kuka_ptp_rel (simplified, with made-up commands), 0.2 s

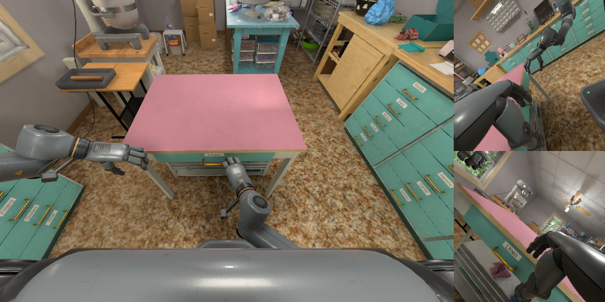R joints -14 29 -55 122 -51 -44 63, 408 -12 136, 47 13 -87, 83 26 49, 67, tips 16 5 124, 27 88 125, 6 89 125, -16 89 121. L joints -7 120 -37 114 -4 45 59, 385 334 224, 3 -14 -99, -28 95 -14, 68, tips 17 -4 124, 27 -89 125, 6 -89 124, -16 -89 121. Torso joints 636. Base. Head 0 54. Camera 123 0 697, 58 0 -81, 0 -100 0

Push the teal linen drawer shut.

R: PTP_REL {A1 -0.10, A2 5.21, A3 1.02, A4 4.59, A5 6.40, A6 0.06, A7 -3.39}
R: GRIP(72.1)
R: SET_thumb({thumb_x -0.1, thumb_y -3.2, thumb_z 0.0})
R: SET_index({index_x 0.2, index_y 2.6, index_z 0.0})
R: SET_middle({middle_x 0.0, middle_y 2.9, middle_z 0.0})
R: SET_ring({ring_x -0.2, ring_y 2.5, ring_z 0.0})
L: PTP_REL {A1 0.67, A2 1.08, A3 -1.25, A4 0.75, A5 1.30, A6 -0.01, A7 -1.22}
L: GRIP(72.2)
L: SET_thumb({thumb_x -0.1, thumb_y 0.8, thumb_z 0.0})
L: SET_index({index_x 0.2, index_y -1.4, index_z 0.0})
L: SET_middle({middle_x 0.0, middle_y -1.4, middle_z 0.0})
L: SET_ring({ring_x -0.2, ring_y -1.4, ring_z 0.0})
